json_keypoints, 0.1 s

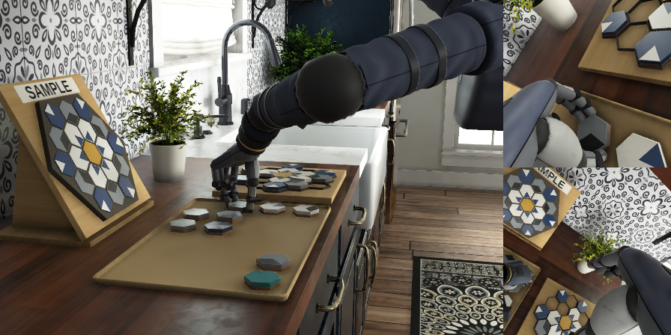R 440 35 1329, 0 0 -100, 100 0 0, 96, tips 15 -12 123, 21 106 124, 4 106 125, -13 107 122, -28 104 102. L 536 117 935, 0 0 -100, -82 58 0, 43, tips 15 -16 125, 24 -74 126, 7 -74 126, -10 -40 66, -21 -39 59. Camera 148 1341 1283, 28 -94 -21, -96 -28 0
{"right": {"points": [439.7, 34.5, 1448.9, 381.6, 34.6, 1328.9, 497.6, 34.6, 1328.8], "thumb": [14.9, -12.0, 123.1], "index": [21.1, 105.6, 124.2], "middle": [3.9, 106.3, 125.3], "ring": [-12.5, 106.7, 121.6], "little": [-28.1, 104.4, 102.2]}, "left": {"points": [536.3, 117.0, 1054.7, 510.5, 135.4, 934.8, 561.7, 99.1, 934.6], "thumb": [15.1, -16.1, 124.9], "index": [24.3, -73.8, 126.0], "middle": [6.6, -73.8, 125.5], "ring": [-9.8, -40.0, 65.8], "little": [-21.0, -39.1, 59.4]}}

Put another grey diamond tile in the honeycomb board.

{"left": {"points": [536.0, 116.5, 1065.0, 516.6, 130.4, 945.1, 555.1, 103.1, 945.0], "thumb": [15.6, -27.1, 123.3], "index": [23.3, -69.9, 124.9], "middle": [6.6, -71.0, 124.4], "ring": [-9.8, -40.4, 63.3], "little": [-21.0, -39.1, 57.4]}}
